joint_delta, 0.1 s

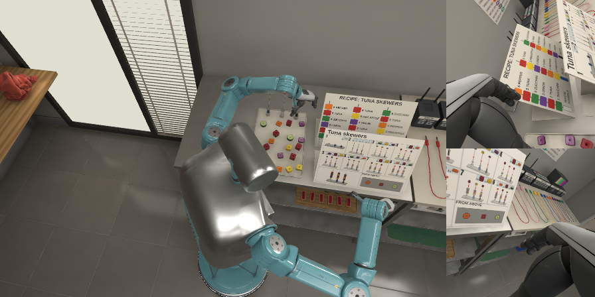R joints 65 48 -46 110 49 -90 45, 538 -255 219, 0 0 -100, 100 0 0, 96, tips 15 -12 123, 21 106 124, 4 106 125. L joints 83 54 -51 114 64 -97 49, 504 263 313, 0 0 -100, -100 0 0, 96, tips 15 12 123, 21 -106 124, 4 -106 125. Torso joints 354. Base. Camera -123 -431 1433, 16 50 -85, 92 -40 -6

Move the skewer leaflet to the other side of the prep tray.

R499503501509500497505500 L500505502508502499503500 B518496503
